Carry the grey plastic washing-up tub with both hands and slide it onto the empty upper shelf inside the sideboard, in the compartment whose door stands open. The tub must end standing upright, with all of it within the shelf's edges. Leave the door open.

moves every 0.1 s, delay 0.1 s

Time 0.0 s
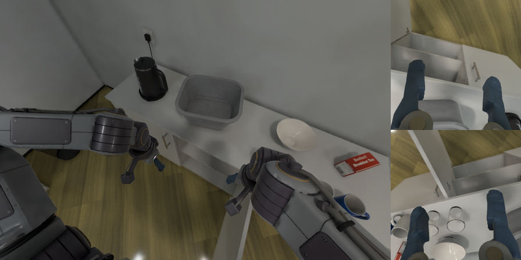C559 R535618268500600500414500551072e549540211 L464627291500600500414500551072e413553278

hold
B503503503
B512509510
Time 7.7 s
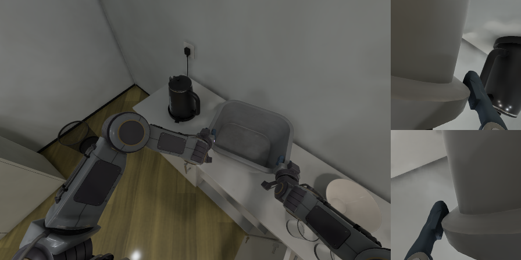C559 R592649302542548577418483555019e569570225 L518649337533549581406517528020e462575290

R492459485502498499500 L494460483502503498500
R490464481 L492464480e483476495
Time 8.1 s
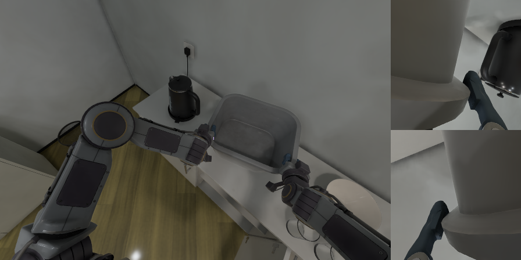C559 R589635297542547577418483555019e568558219 L516635332533548581406517528020e458565288

R496488493 L498487491
R498494498 L500494496
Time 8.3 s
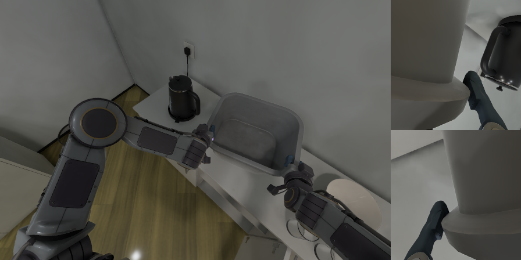C559 R588631294542547577418483555019e568554216 L514631329533547582406517528020e456562287

hold
hold
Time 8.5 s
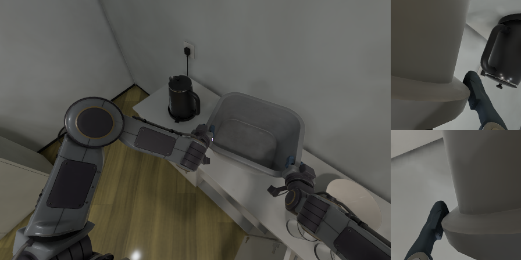C559 R587630293542547578418483555019e568553215 L514630328533547582406517529020e456561287

hold
B499500500
B495500499
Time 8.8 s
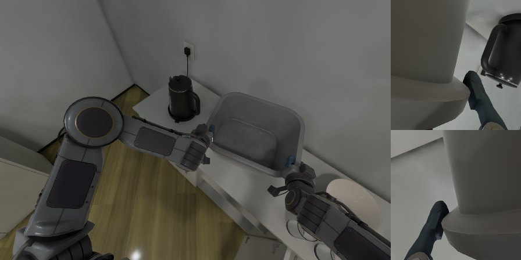C559 R587630293542547578418483555019e568553215 L514630328533547582406517529020e456561287

B486502496
B476503493
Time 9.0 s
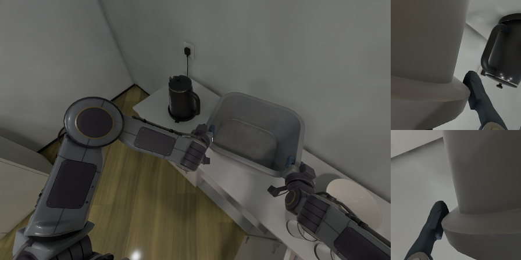C559 R588630293542547578418483555019e568553215 L514629328533547582406517529020e456562287

B466505490
R498500499 B457506488
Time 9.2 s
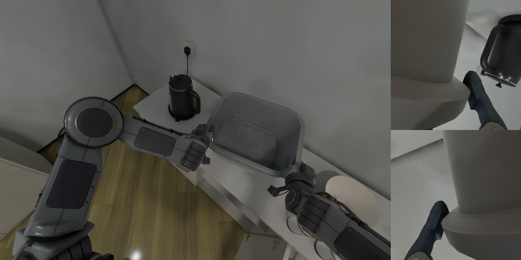C559 R588630293542547578418483555019e567553215 L514629328533547582406517529020e456562287

B449508486
L500499498 B442509484
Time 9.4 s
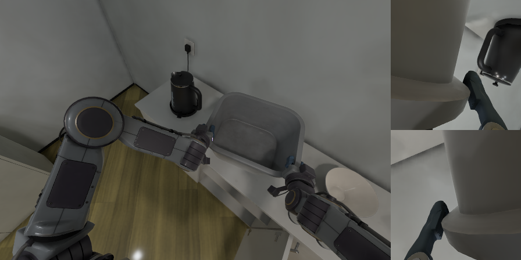C559 R588630293542547578418483555019e567553215 L514630328533547582406517529020e456562287

B436509482
B432510481
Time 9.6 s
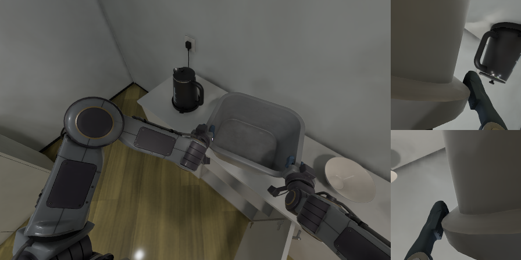C559 R588630293542547578418483555019e568553215 L514630328533547582406517529020e456562287

B429511481
B428511480
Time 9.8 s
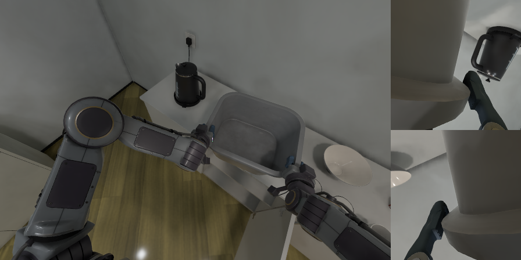C559 R588630293542547578418483555019e568553215 L514629328533547582406517529020e456561287

L500499500501503499500 B428511480
L501499499501504499500 B430511480
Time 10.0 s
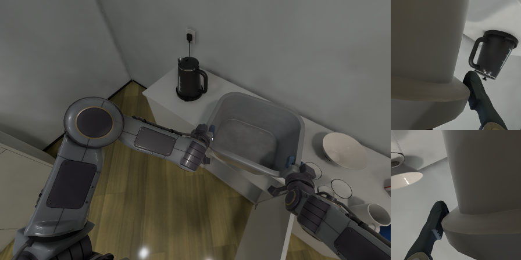C559 R588630293542547578418483555019e565553212 L514629328533547582406517529020e454561284

B433510482
R499499502501498500500 L500498500501504499500 B438509483
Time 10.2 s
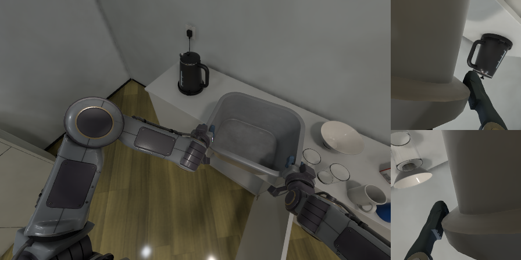C559 R587630293543547578418483555019e568553216 L514630328534547582406517529020e456561287

B444508484
B451507486
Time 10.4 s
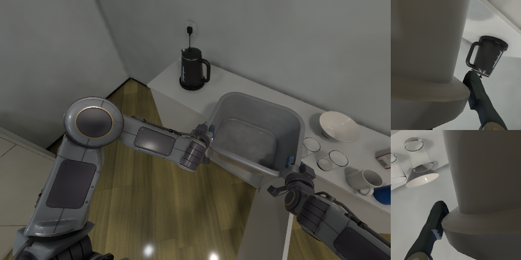C559 R587630293542547578418483555019e568553216 L514630328534547582406517529020e456561287

B459506489
L502499500 B468505491
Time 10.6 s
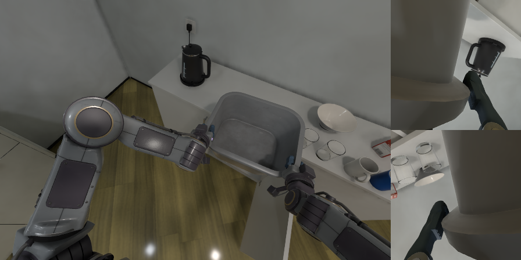C559 R587630293542547578418483555019e568553216 L514629328534547582406517529020e456561287

B478503494
B488502496
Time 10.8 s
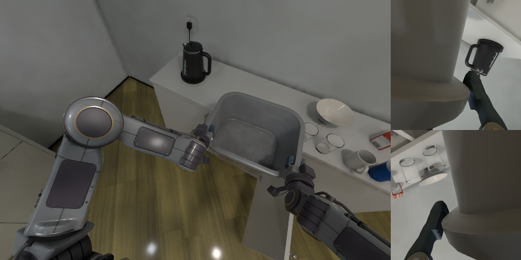C559 R587630293542547578418483555019e568553216 L514629328534547582406517529020e456561287

hold
hold
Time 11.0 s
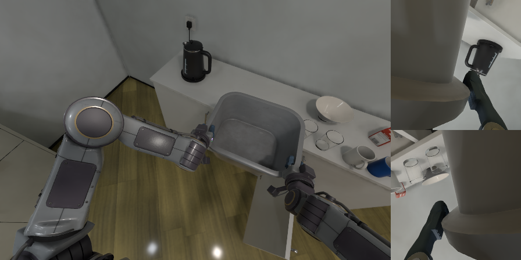C559 R587630293543547578418483555019e568553216 L514630328534547582406517529020e456561287

hold
hold
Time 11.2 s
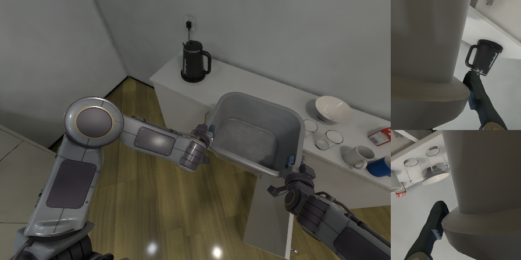C559 R587630293543547578418483555019e568553215 L514629328534547582406517529020e456561287

hold
hold
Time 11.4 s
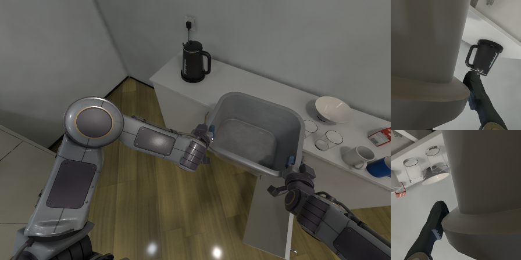C559 R587630293543547578418483555019e568553216 L514630328534547582406517529020e456561287

hold
R500511500500501500500 L501511502501503499500
R500524501 L502524505
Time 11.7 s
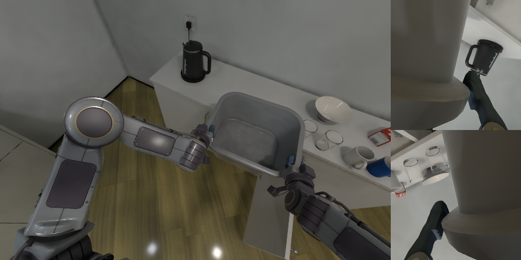C559 R587630293543547578418483555019e568553215 L514630328534547582406517529020e456561287

R500541501500502500500 L504540508501504499500
R501551502500503500500 L505550509501505500500
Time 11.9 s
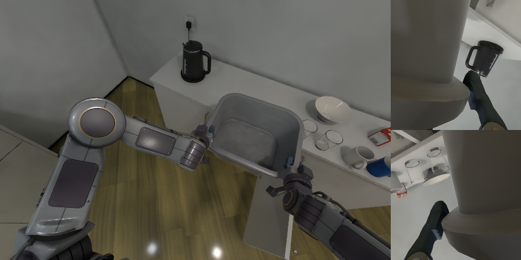C559 R587633293543546577419483556019e568555217 L514633329535547581406517530020e456563288

R501558501500503500500 L505557510500505500500
R500560501500503500500 L505560509500505500500
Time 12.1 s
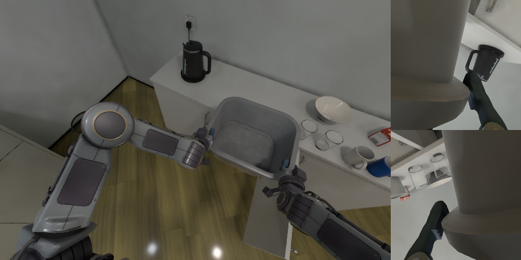C559 R588641293545546576420483557019e568561222 L515641331536546581407517532020e458568289

R500559501500503500500 L505559509500505499500
R500556501500503500500 L505556509501505499500
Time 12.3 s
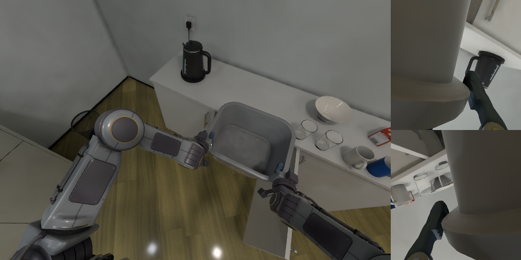C559 R588652294547546575421483559019e568570226 L516651333538547580407517534020e461575291

R500546501500502500500 L504545507501505499500
R500534500500502500500 L503533505
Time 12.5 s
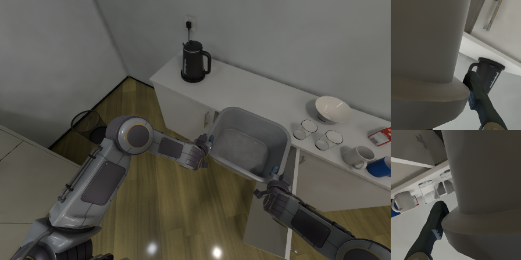C559 R588662294548546574423483561019e568579229 L517661334540546579408517536020e464582291

R500518500 L502518502
L501508501
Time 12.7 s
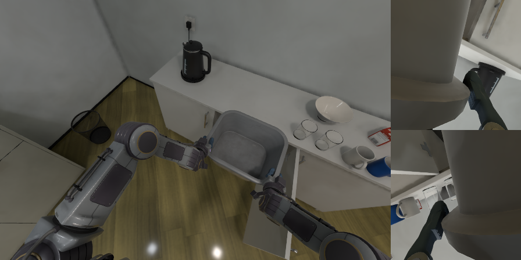C559 R588669294549546574424482562019e568585230 L518668335541546579409517537020e466587290

hold
hold
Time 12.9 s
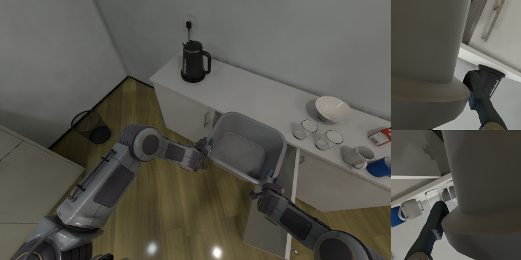C559 R588671294550546573424483563019e567587231 L518670336541546579409517537020e467589290

hold
R501500501 L501500500
R501504501e500504500 L501503500e501503499
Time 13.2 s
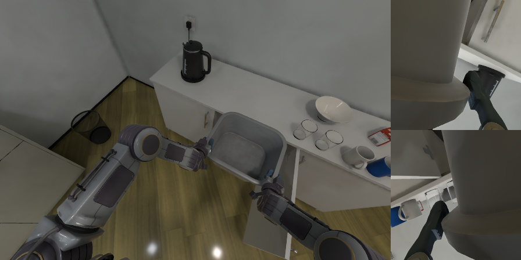C559 R588671294550547573424483563019e567587231 L518670336541547578409517537020e467589290

R501509501e500509500 L501508500e501508499
R500514500e500515500 L500514500e501514499
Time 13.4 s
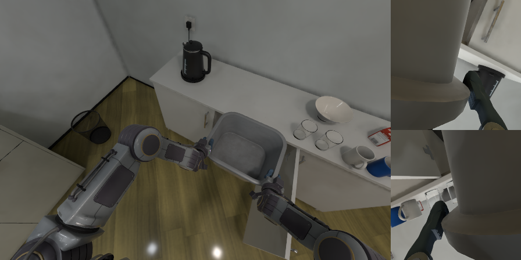C559 R588671294550547573424483563019e567587231 L518671336541547578409517537020e467589290

R500519500e500520500 L500519500e501519500
R500524500e500525500 L500524500e501524500
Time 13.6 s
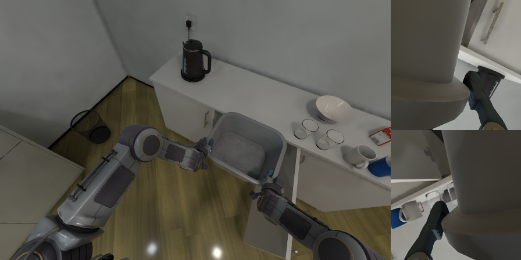C559 R588671294550547573424483563019e567587231 L518671336541547578409517537020e467589290

R501529501e500529500 L501528500e501529500
R501534501e500533501 L501533500e503534499
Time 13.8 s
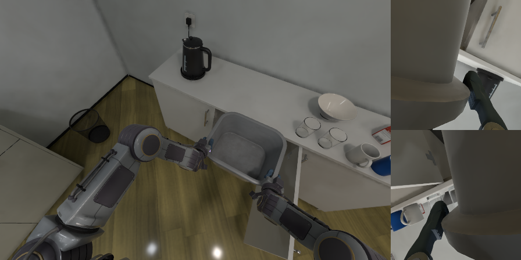C559 R588671294550547573424483563019e567587231 L518670336541547578409517537020e467589290

R501531501e500531500 L501531500e502531499
R500530500e500530500 L500530500e502529499
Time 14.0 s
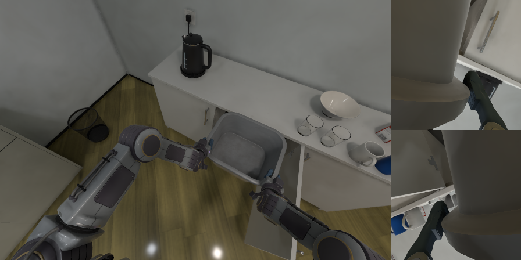C559 R588672294550546573424483563019e567588231 L518671336541546579409517537020e467589290

R500526501e500527500 L500527500e500527500
R500528501e500528500 L501528500e501529500
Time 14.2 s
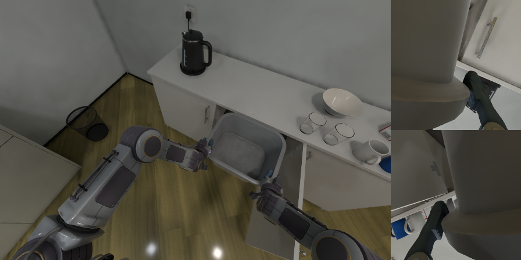C559 R588672294550547573424483563019e567589231 L518672336541547578409517537020e468590290

R501526501e500526500 L501526500e500527500
R501525501e500525500 L501524500501502500500e501525500
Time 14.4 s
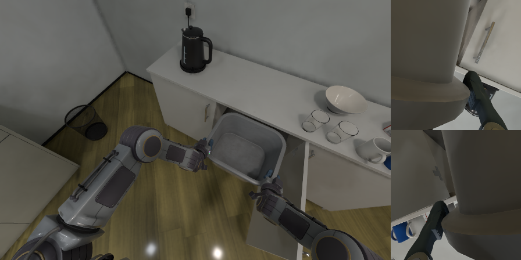C559 R588672294550547573424483563019e567589231 L518672336541547578409518537020e467590290

R500525501e500525500 L501524500e501524499
R500526501e500526500 L500526500e501526499
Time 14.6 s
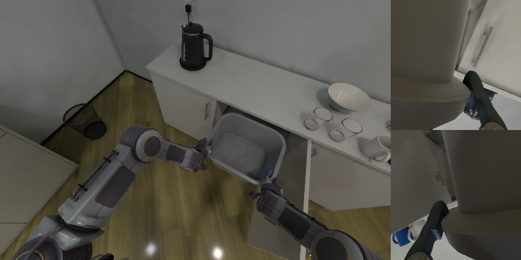C559 R588673294550547573424483563019e567589231 L518672336541547578409517537020e467590290

R500527501e500528500 L500527500e501527499
R501527500e500528500 L501527500e501528500
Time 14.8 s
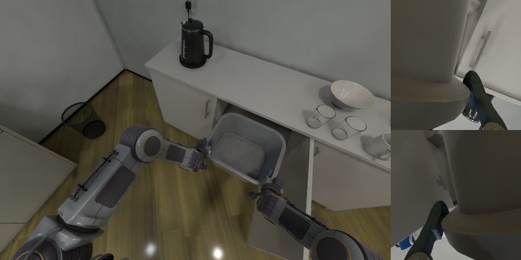C559 R588672294550547573424483563019e567589231 L518672336541547578409517537020e467590290

R501527501e500527500 L501527500e500528500
R501526501e500527500 L501526500e501527499
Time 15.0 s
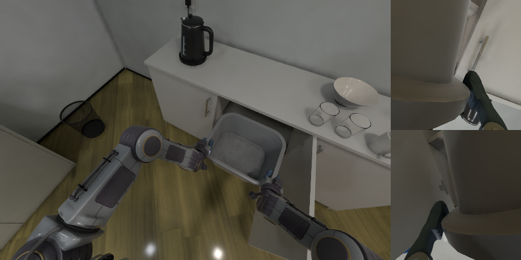C559 R588672294550547573424483563019e567589231 L518672336541547578409517537020e467590290

R500526501e500527500 L500526500e501526499
R500527501e500527500 L500526500e502527499
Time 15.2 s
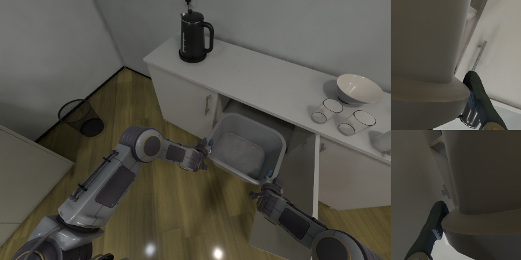C559 R588672294550547573424483563019e567590231 L518672336541547578409517537020e467591290

R501527500e500528500 L501527500e501527499
R501528501e500528500 L501528500e501528499
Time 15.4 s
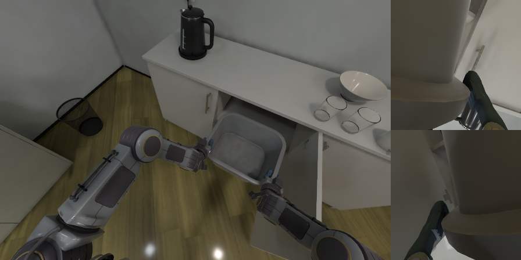C559 R588672294550547573424483563019e567588231 L518672336541547578409517537020e467590290

R501526501e500527500 L501526500e501527500
R500526501e500527500 L500526500e501526500
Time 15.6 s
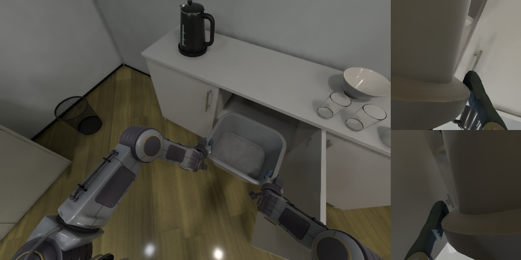C559 R588672294550547573424483563019e567588231 L518672336541547578409517537020e467590290

R500526501e500526500 L500525500e500526500
R500524501e500525500 L501524500e500525500
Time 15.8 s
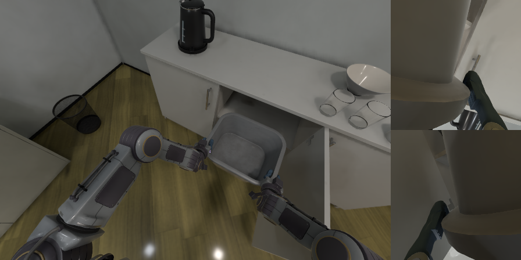C559 R588672294550547573424483563019e567590231 L518672336541547578409517537020e467591290

R501520501e501521499 L501520500e500521500
R501514501e501515499 L501514500e500515500
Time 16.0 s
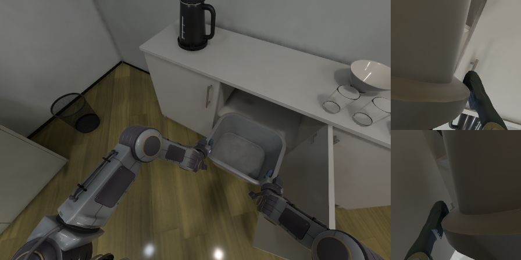C559 R588672294550547573424483563019e567588231 L518672336541547578409517537020e467589290

R501508501 L501508500
hold
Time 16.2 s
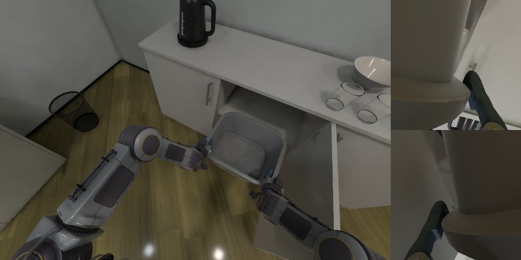C559 R588671294550547573424483563019e567587231 L518670336541547578409517537020e467589290

hold
hold
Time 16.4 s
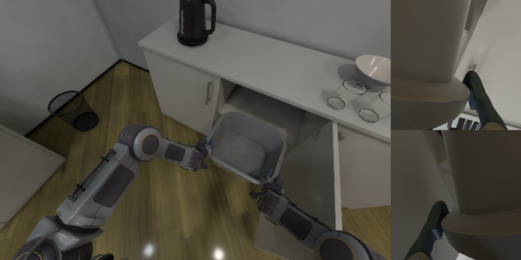C559 R588671294550547573424483563019e568587231 L518670336541547578409517537020e467588290

B503500500
B510500500
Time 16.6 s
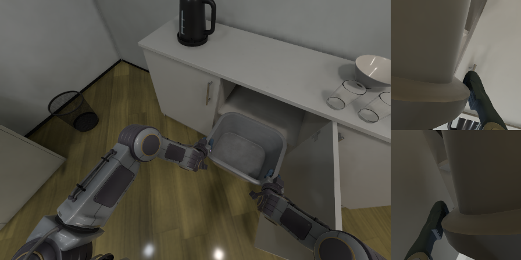C559 R588671294550547573424483563019e567587231 L518671336541547578409517537020e467589290

B521500500
B534500500
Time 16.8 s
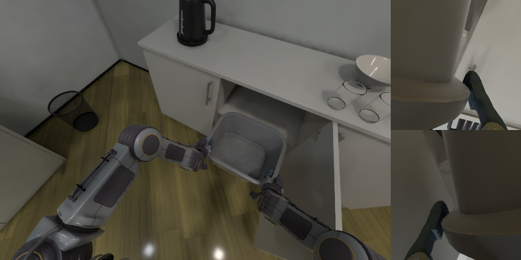C559 R587671293550547573424483563019e567587230 L518671335541547578409517537020e467589290

B545500499
B555500499
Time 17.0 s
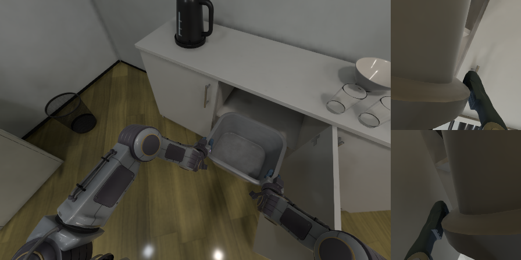C559 R587671293550547573424483563019e567587229 L518671335541547578409517537020e466589289

B562500499
B567500500
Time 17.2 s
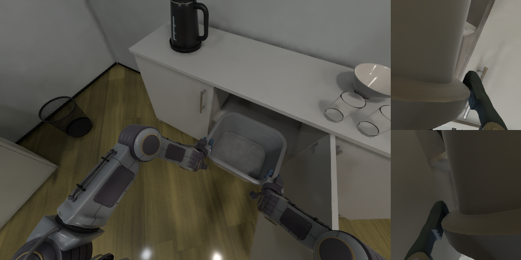C559 R588671294550547573424483563019e566587228 L518671335541547578409517537020e465589288

B569500499
B569500499
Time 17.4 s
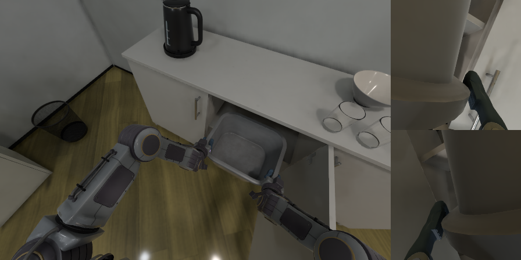C559 R588671294550547573424483563019e566587228 L518671336541547578409517537020e465589287

B566500499
B562500500
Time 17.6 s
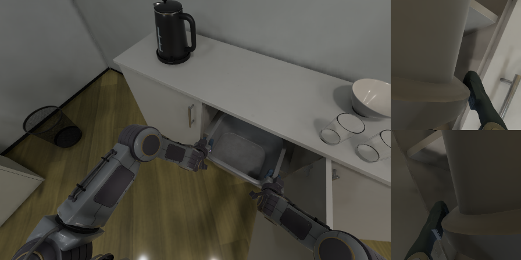C559 R588671294550547573424483563019e566587228 L518671336541547578409517537020e465589287

B556500500
B547500500
